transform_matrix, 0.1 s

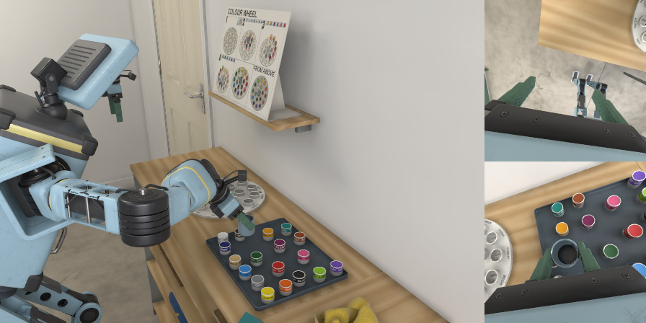R 560 -321 82, 59 -5 -80, -8 -100 0, 46. L 348 346 264, 0 0 -100, 0 -100 0, 110. Base. Camera 100 -1290 717, 39 83 -39, 90 -44 -4
right matrix: 0.801 -0.078 0.594 0.560 -0.061 -0.997 -0.048 -0.321 0.596 0.002 -0.803 0.082; gripper: 0.046
left matrix: 1.000 0.000 0.001 0.348 0.000 -1.000 0.001 0.346 0.001 -0.001 -1.000 0.264; gripper: 0.110
base: 0.000 0.000 0.000

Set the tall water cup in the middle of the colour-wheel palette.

right matrix: 0.801 -0.088 0.593 0.570 -0.069 -0.996 -0.054 -0.272 0.595 0.002 -0.804 0.093; gripper: 0.037
left matrix: 1.000 0.000 0.001 0.348 0.000 -1.000 0.000 0.346 0.001 0.000 -1.000 0.264
